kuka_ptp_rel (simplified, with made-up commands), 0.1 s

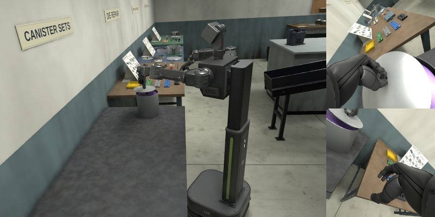R joints 103 79 -106 105 84 -50 13, 524 -376 274, 0 0 -100, 97 25 0, 44, tips 13 11 104, 20 68 105, 5 67 105, -8 34 55, -18 33 50. L joints 94 9 -108 48 113 -43 -13, 689 8 243, 0 0 -100, -71 71 0, 7, tips 13 -26 104, 21 -45 106, 5 -46 105, -8 -36 47, -18 -35 43. Torso joints 778. Base. Camera -556 1473 908, 54 -74 -41, -82 -57 -5

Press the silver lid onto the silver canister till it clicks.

L: PTP_REL {A1 0.10, A2 0.25, A3 -0.04, A4 0.38, A5 -0.08, A6 0.05, A7 0.14}
L: GRIP(0.0)
